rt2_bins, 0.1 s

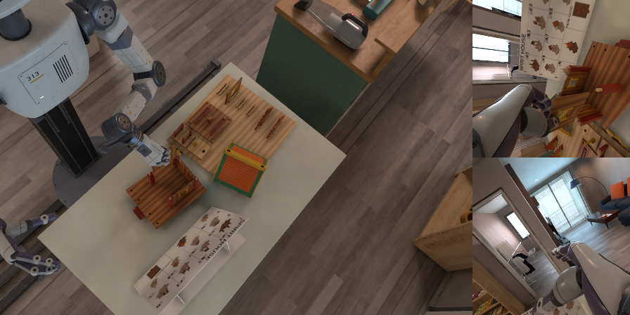R 507 -300 618, 60 74 -30, 80 -58 14, 96, tips 15 -12 123, 21 106 124, 4 106 125, -13 107 122, -28 104 102. L 427 118 252, 9 60 -80, -95 28 10, 0, tips 17 -41 124, 21 -57 124, 5 -54 121, -10 -40 66, -22 -39 60. Base. Camera 838 -230 1581, -15 36 -92, 76 64 13

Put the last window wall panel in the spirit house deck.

0 128 128 128 128 128 128 0 128 128 128 128 128 128 128 128 128 128 128 128 128 128 128 128 127 127 128 128 128 255 128 128 128 128 128 128 128 128 128 128 128 128 128 128 128 128 128 128
